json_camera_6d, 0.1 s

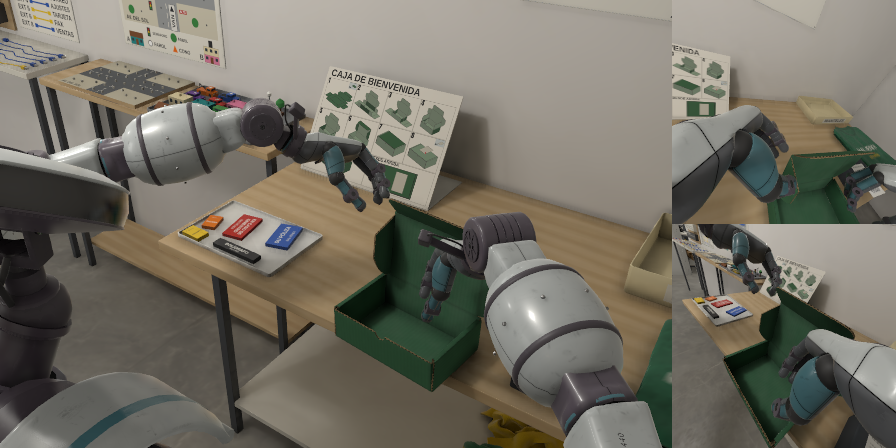R 164 135 1194, -31 79 53, 16 -50 85, 38, tips 21 29 153, 30 87 155, 6 87 155. L 65 -53 1328, 52 85 -11, -68 33 -65, 42, tips 21 -28 153, 30 -90 154, 5 -91 155. Base. Camera 898, -1 -85 -52
{"right": {"position": [0.164, 0.135, 1.194], "rotation": [-0.938, -0.346, -0.026, 0.163, -0.505, 0.848], "gripper": 0.038, "thumb": [0.021, 0.029, 0.153], "index": [0.030, 0.087, 0.155], "middle": [0.006, 0.087, 0.155]}, "left": {"position": [0.065, -0.053, 1.328], "rotation": [0.515, -0.418, -0.749, -0.680, 0.332, -0.653], "gripper": 0.042, "thumb": [0.021, -0.028, 0.153], "index": [0.030, -0.090, 0.154], "middle": [0.005, -0.091, 0.155]}, "base": [0.000, 0.000, 0.000]}

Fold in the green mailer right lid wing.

{"right": {"position": [0.195, 0.126, 1.155], "rotation": [-0.821, -0.570, 0.023, 0.364, -0.492, 0.791], "gripper": 0.043, "thumb": [0.021, 0.025, 0.153], "index": [0.030, 0.091, 0.155], "middle": [0.006, 0.091, 0.155]}, "left": {"position": [0.028, -0.036, 1.292], "rotation": [0.513, -0.418, -0.750, -0.683, 0.330, -0.652], "gripper": 0.045, "thumb": [0.021, -0.026, 0.153], "index": [0.030, -0.091, 0.154], "middle": [0.005, -0.091, 0.155]}, "base": [0.000, 0.000, 0.000]}
